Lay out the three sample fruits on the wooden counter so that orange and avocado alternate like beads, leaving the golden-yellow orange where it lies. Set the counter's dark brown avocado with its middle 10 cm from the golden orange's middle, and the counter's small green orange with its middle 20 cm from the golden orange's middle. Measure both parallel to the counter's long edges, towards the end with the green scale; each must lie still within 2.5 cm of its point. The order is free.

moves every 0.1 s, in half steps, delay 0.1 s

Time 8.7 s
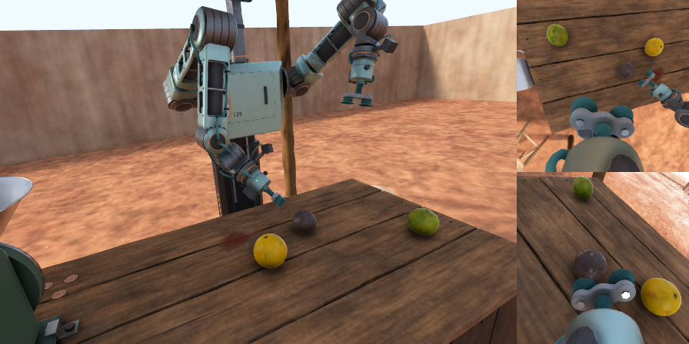C520 R512581409569557454487447416000e477474434 L563524427480596479402480500040e596456507

R536530479501500503500e495522487
R524522483e493514488
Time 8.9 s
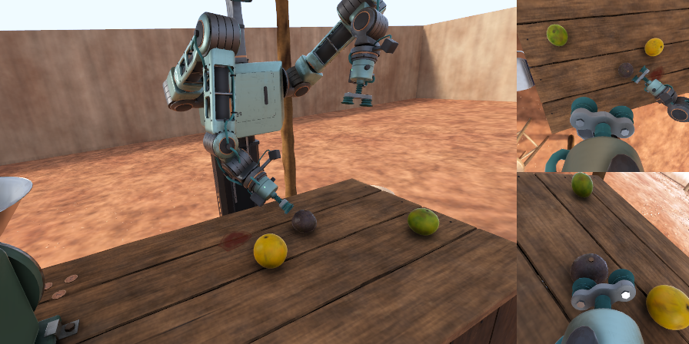C520 R517584407568557454487447416000e478477434 L563524427480596479402480500040e596456507

R515514489
hold
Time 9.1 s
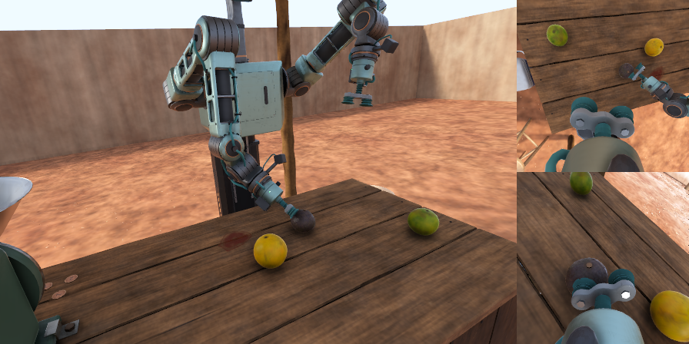C520 R519586405568557455488448416000e477478433 L563524427480596479402480500040e596456507

hold
R501504498
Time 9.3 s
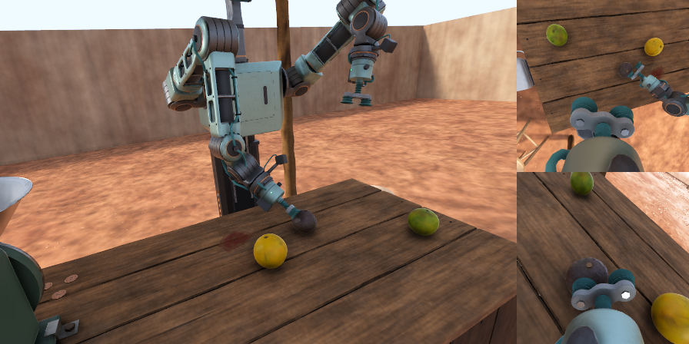C520 R519587405568558456489448415000e477479432 L563523427480596479402480500040e596456507

hold
R499498497
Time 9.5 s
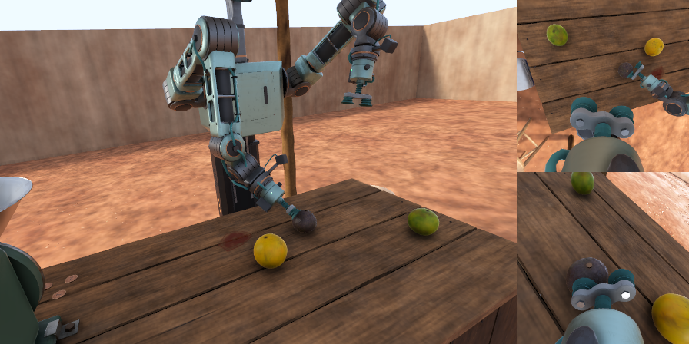C520 R520587405568558456489449415000e477479432 L563524427480596479402480500040e596456507

R496480495
R491454492
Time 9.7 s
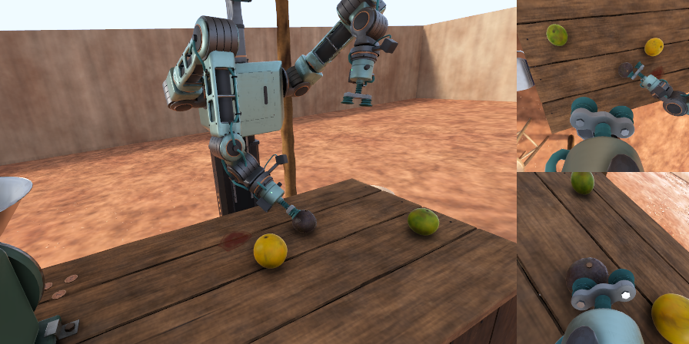C520 R519586404568559456489449415000e477478432 L563524427480596479402480500040e596456507

R480426486495512497500
R467408477495520497500e478416539
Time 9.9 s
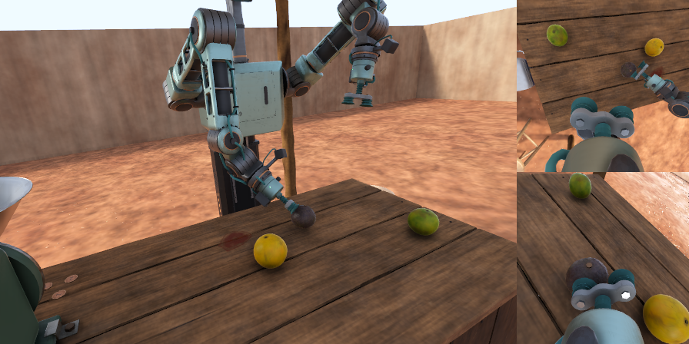C520 R518580403568559456489449415000e476474434 L563524427480596479402480500040e596456507

R453410466496526499500e478418543
R441422455496530499500e476430539
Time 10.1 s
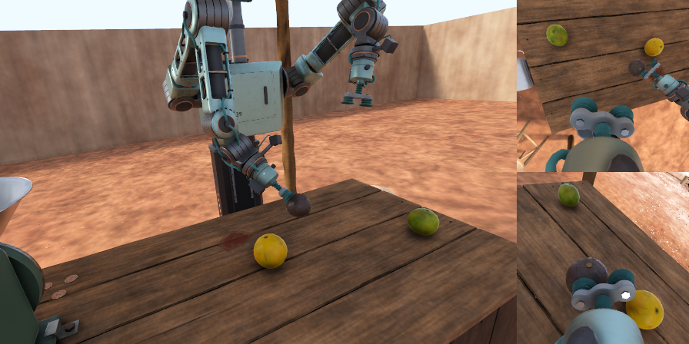C520 R514570400565558451483449416000e473465437 L563524427480596479402480500040e596456507

R431438445494532498500e472450527
R422454437494534498500e473466515
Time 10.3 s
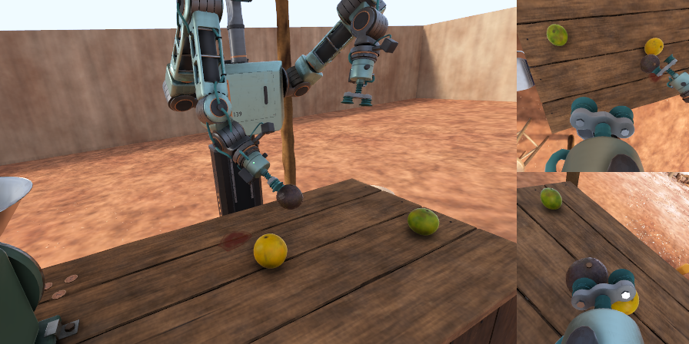C520 R508562395560558445474448418000e470457441 L563524427480596479402480500040e596456507

R417474433496534499500e474484502
R414492431496534499500e479500488
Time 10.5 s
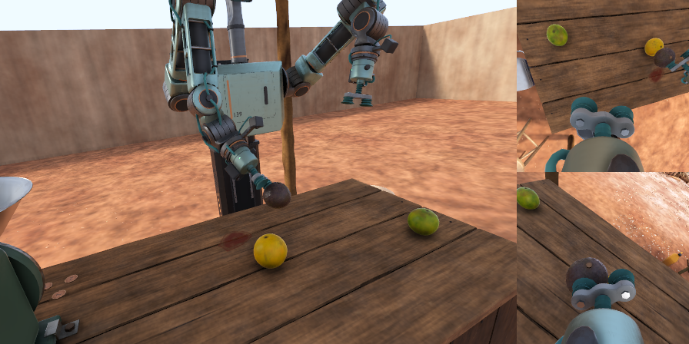C520 R499558388553558438465448422000e465453443 L563524427480596479402480500040e596456507

R417516433496534499500
R420536436494534501500
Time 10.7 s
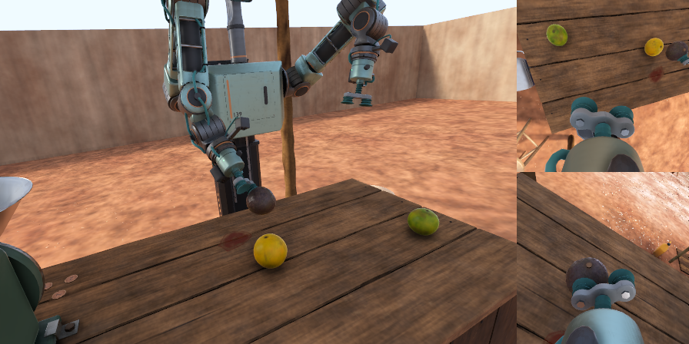C520 R490558381546558433457448426000e462453441 L563523427480596479402480500040e596456507

R428558443494534501500
R438574453494532501500
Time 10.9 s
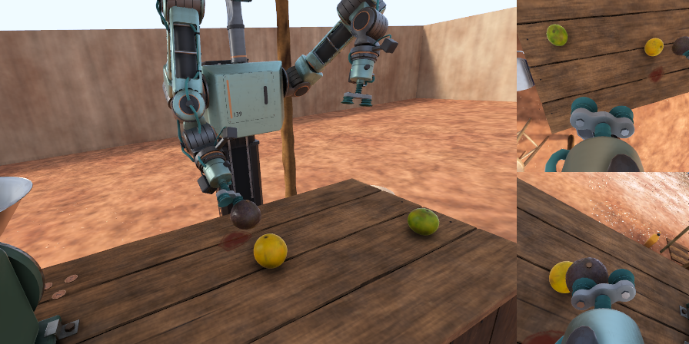C520 R482563374539557428449448431000e460456437 L563524427480596479402480500040e596456507

R456580465494526501500e518576459
R470580477496518502500e519574465
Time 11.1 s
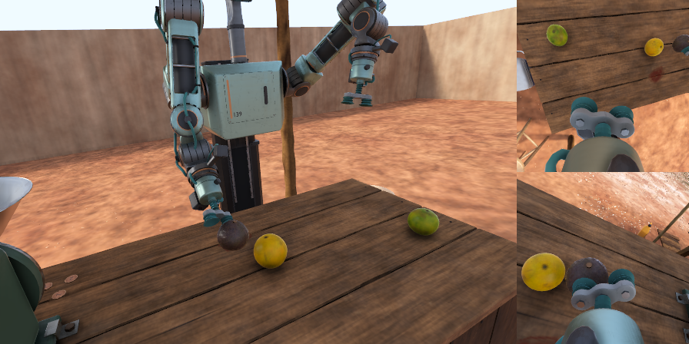C520 R476571369532557424442448437000e459463432 L563524427480596479402480500040e596456507

R482566488
R491548496
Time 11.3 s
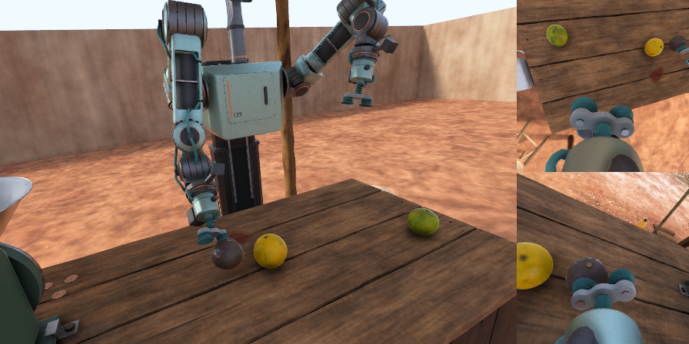C520 R473579367528558423440448439000e461470428 L563524427480596479402480500040e596457507

R496524499494504501500
hold
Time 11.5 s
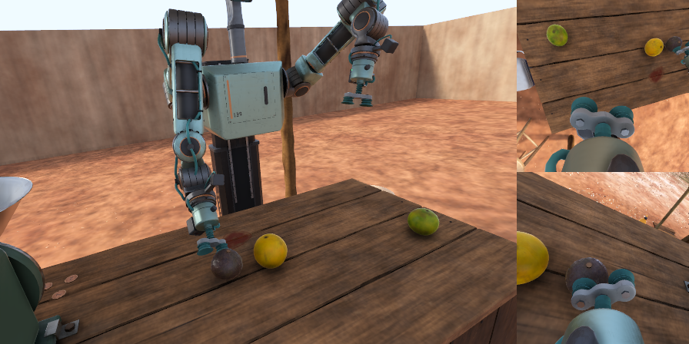C520 R473584366528557423440448439000e461475426 L563524427480596479402480500040e596456507

R499500502494504501500
L502500501
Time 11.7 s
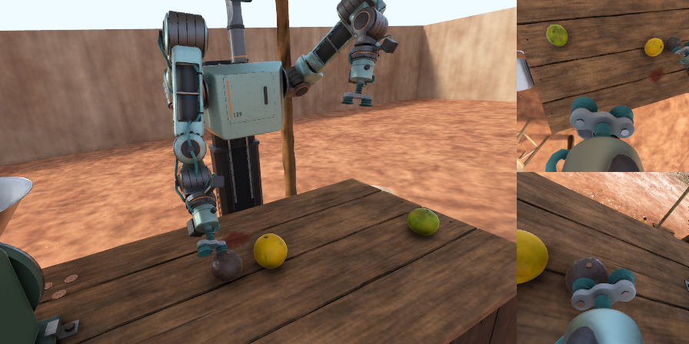C520 R473584366528557423440448440000e461476425 L563524427480596479402480500040e596456507

R498500499493506503500
hold
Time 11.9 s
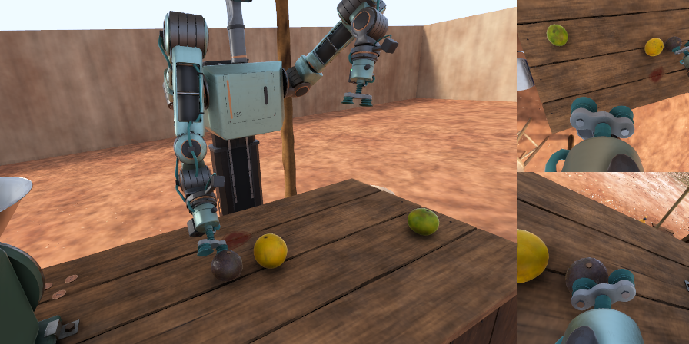C520 R473584367528557422440447440000e461476425 L563524427480596479402480500040e596456507

hold
hold
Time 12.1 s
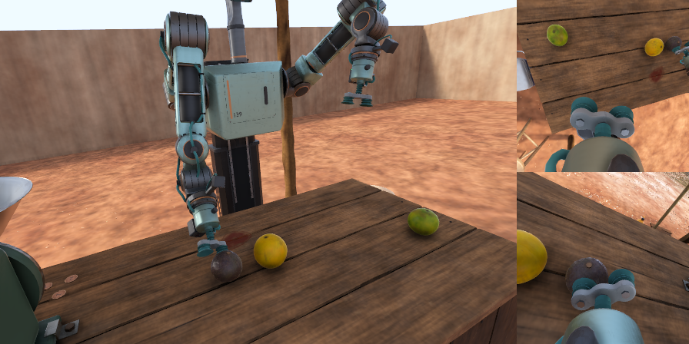C520 R473584366527556422439447441000e461476425 L563524427480596479402480500040e596457507

R499504502
R498508499
R498510499494504501500
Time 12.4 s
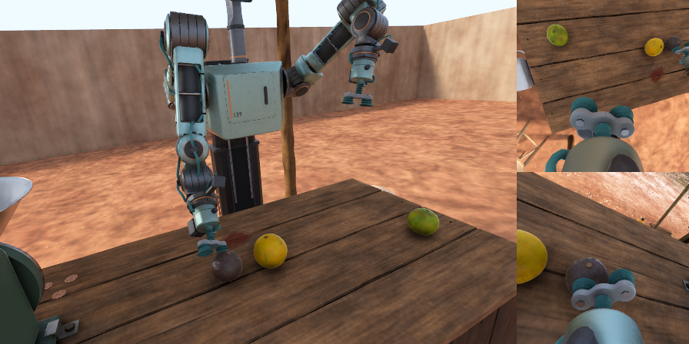C520 R473584367527556422439446441000e461477425 L563524427480596479402480500040e596457507

R498510499
R497510501
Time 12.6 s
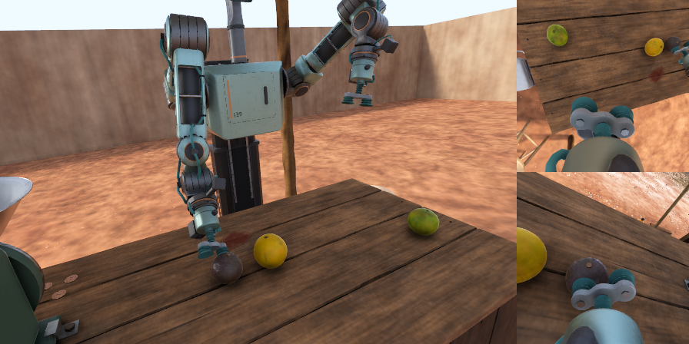C520 R473585366527556421439446441000e461478425 L563524427480596479402480500040e596457507

R497510501
R500498500
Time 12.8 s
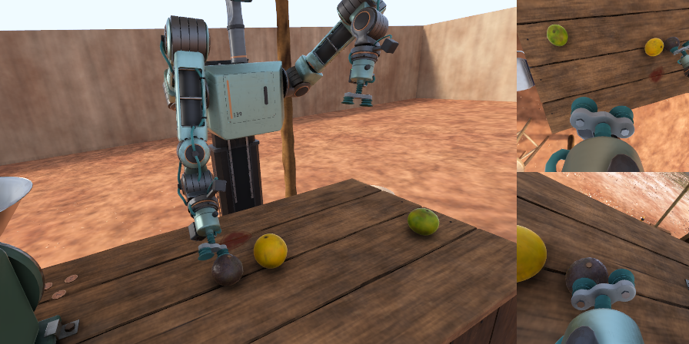C520 R473586366527555421439446442000e461479424 L563524427480596479402480500040e596456507

R500498500
hold
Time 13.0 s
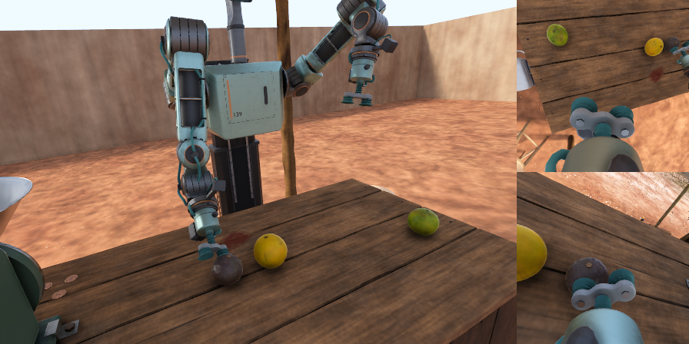C520 R473586367527555421439446442000e461479424 L563523427480596479402480500040e596456507

hold
hold
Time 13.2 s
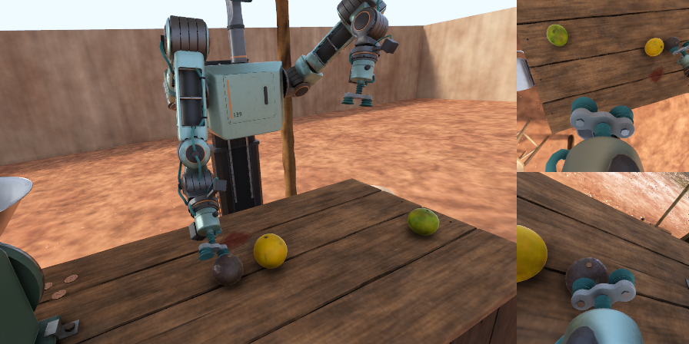C520 R473586367527556421439446441000e461478424 L563524427480596479402480500040e596457507

hold
R497500498500500500530
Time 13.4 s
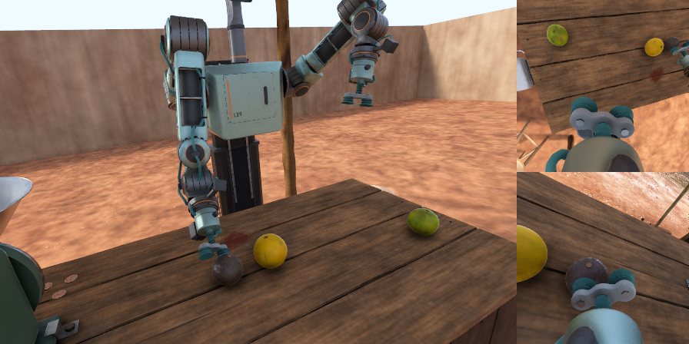C520 R473586367527556421439446441000e461478424 L563524427480596479402480500040e596457507

hold
hold
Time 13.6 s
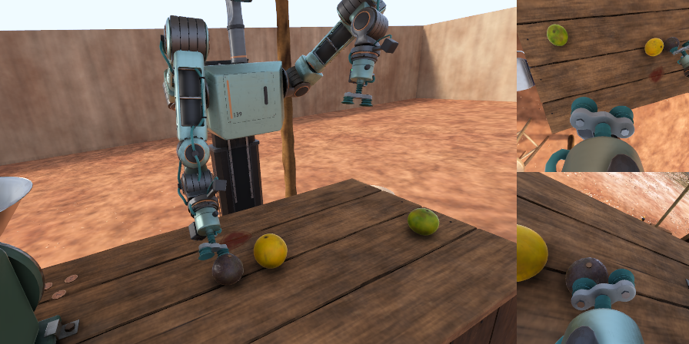C520 R473586367527556422440447440000e461478424 L563524427480596479402480500040e596457507

hold
hold
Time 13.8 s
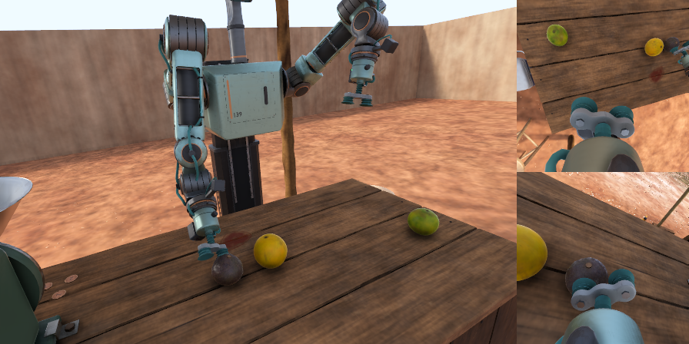C520 R473586366528557422440447440040e461478424 L563524427480596479402480500040e596456507

hold
R501492506
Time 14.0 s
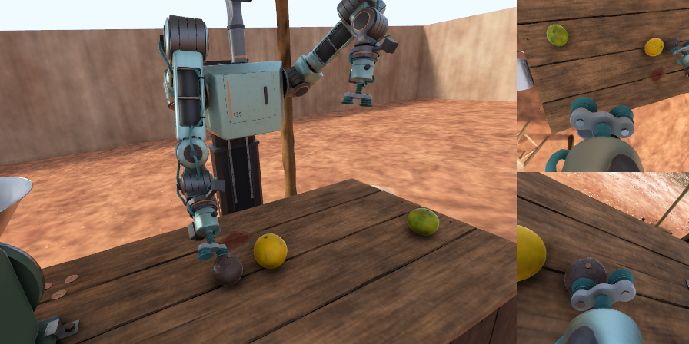C520 R473586366527556422439446441040e461478424 L563524427480596479402480500040e596457507

R505472513
R519454522499500497500
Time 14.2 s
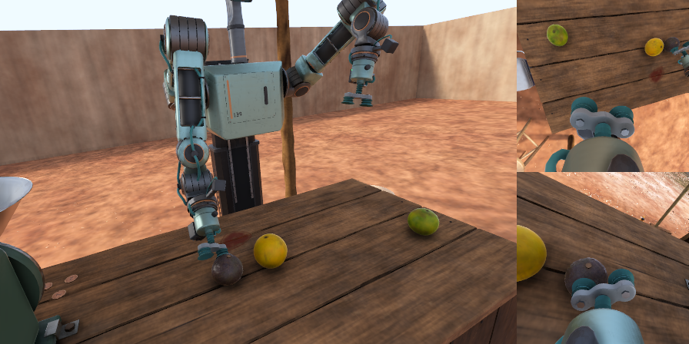C520 R473586367527556421439446441040e461478425 L563524427480596479402480500040e596457507

R544442535501500496500e518444537
R570442543503498492500e528446544
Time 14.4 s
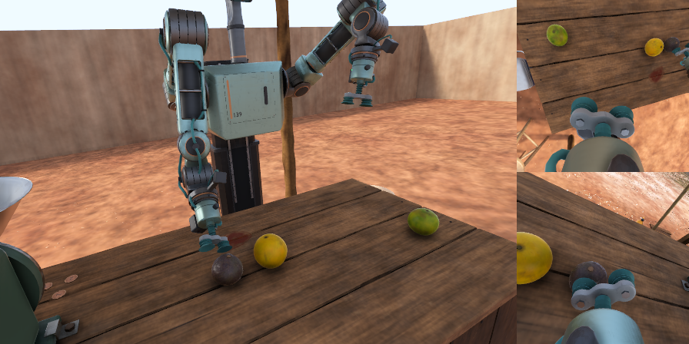C520 R474581369527555421439447441040e461473427 L563524427480596479402480500040e596457507

R589452544503494488500e529456539
R599466539505492482500e526472530
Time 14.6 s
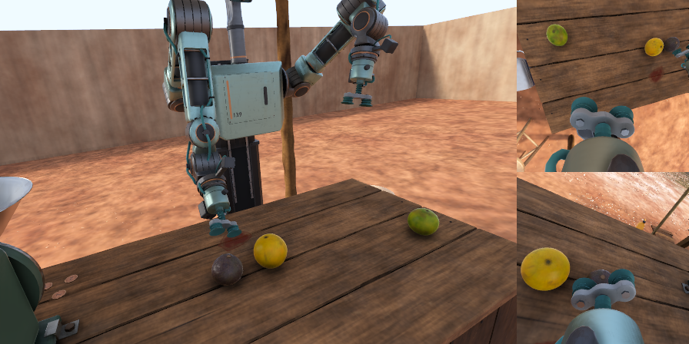C520 R481575374529555422438449440040e464467431 L563524427480596479402480500040e596457507

R603476537506490480500e523484523
R604484535508490481500e524492519
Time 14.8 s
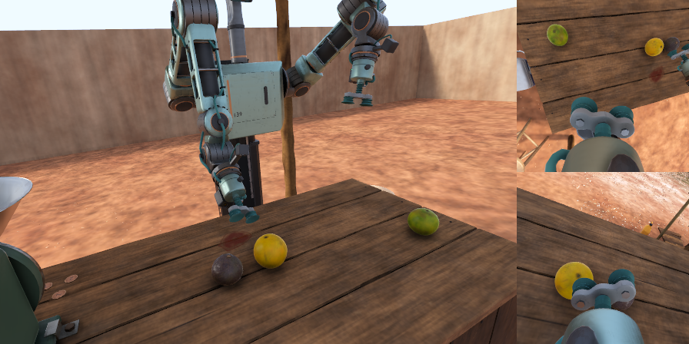C520 R492571378535555424437454438040e467464435 L563524427480596479402480500040e596456507

R607490535508490481500e514500507
R608494533509490480500e497510491
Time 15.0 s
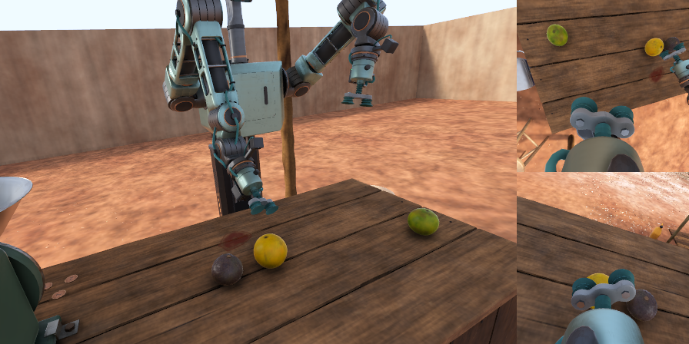C520 R503569382541554427436460434040e470463437 L563524427480596479402480500040e596456507

R608498530511488481500
R606502529512488482500e508524488
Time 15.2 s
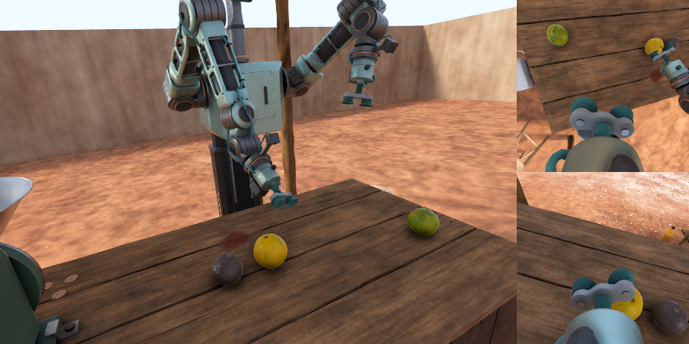C520 R515568386548553430436467431040e470464436 L563524427480596479402480500040e596456507

R608508530512488482500e505534482
R609510529511490484500e511540484
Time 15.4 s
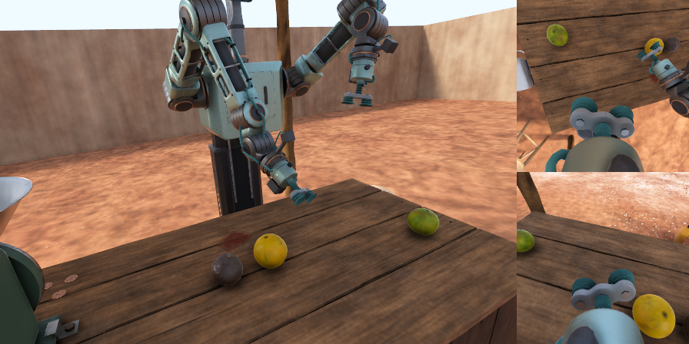C520 R526568389554553435437474427040e471466436 L563524427480596479402480500040e596456507

R607514527511490484500e517544485
R608518526514488483500e515558479
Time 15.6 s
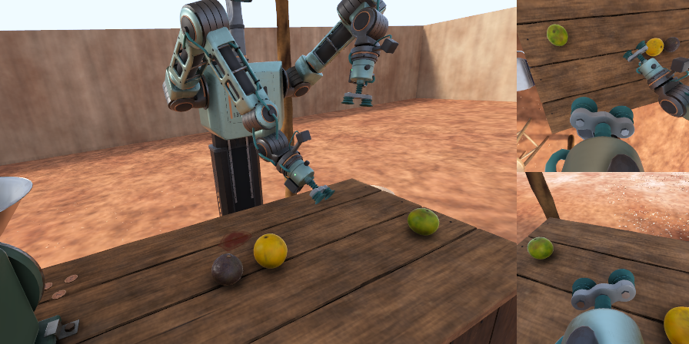C520 R538569392560552439438482424040e472470434 L563524427480596479402480500040e596457507

R606524522513488485500
R603530520512490486500e530570489
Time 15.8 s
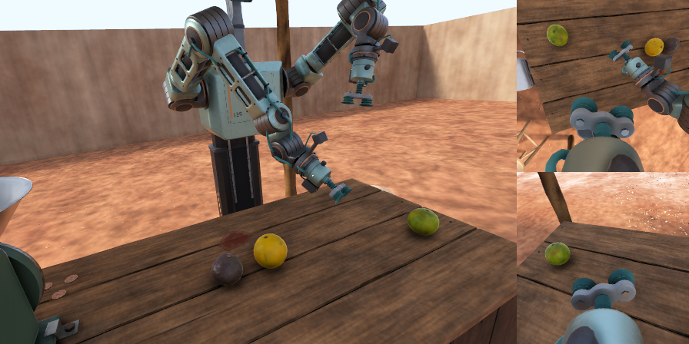C520 R550571395565552444440489420040e474476432 L563524427480596479402480500040e596457507

R600538517510492490500e530582489
R584540512506494495500e529576496
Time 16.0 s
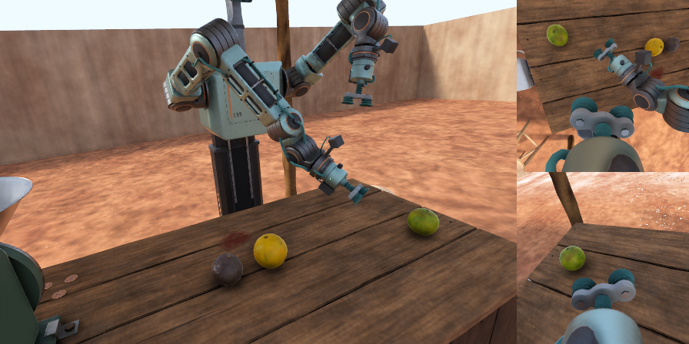C520 R561574397569551449443496418040e477483431 L563524427480596479402480500040e596457507

R562538506e523568499
R538528502e508552496
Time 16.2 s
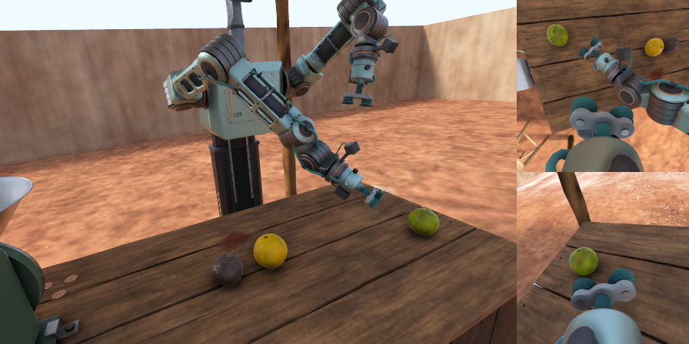C520 R571578399571551452444500417040e481492430 L563524427480596479402480500040e596457507

Re502526497
R500504500
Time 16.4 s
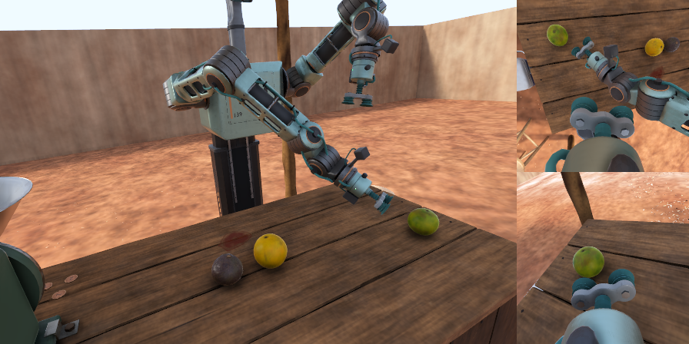C520 R575582399571551452444500417040e482498430 L563524427480596479402480500040e596457507

hold
hold
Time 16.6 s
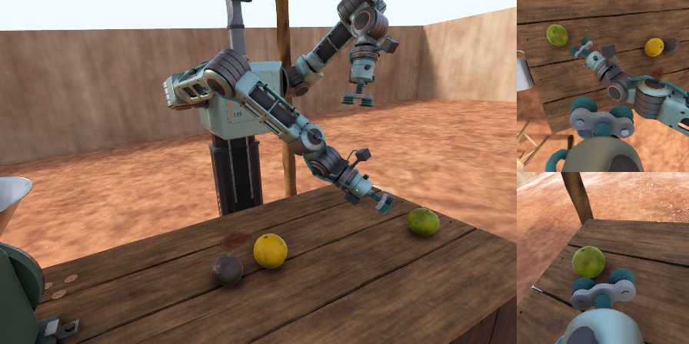C520 R575582399572551452444500417040e482499430 L563524427480596479402480500040e596456507

R522510489501500498460
R545520477e522554507
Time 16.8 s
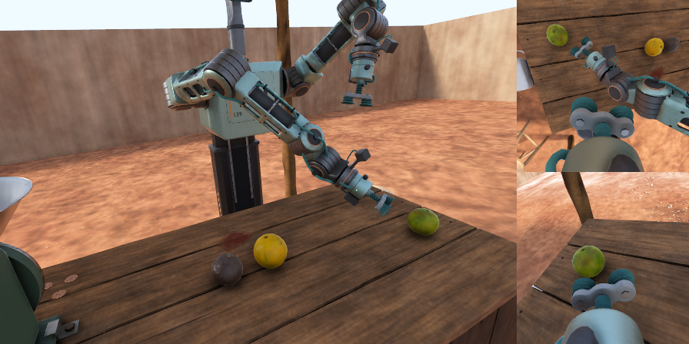C520 R575582399572551452445500417040e482499430 L563524427480596479402480500040e596456507

R550524476e520564509
R540524477e519556511
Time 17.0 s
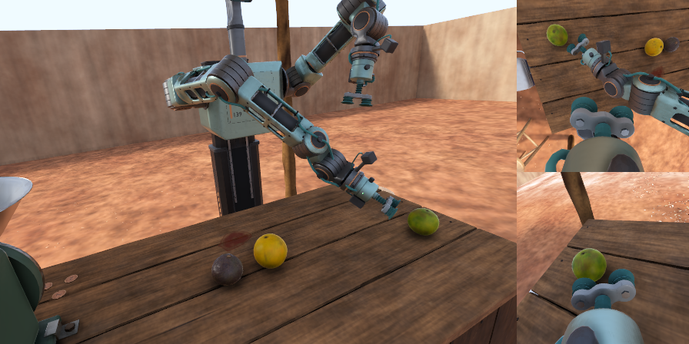C520 R580584397572551452444501417000e484504431 L563524427480596479402480500040e596457507

R529518483497500501500
R518510488
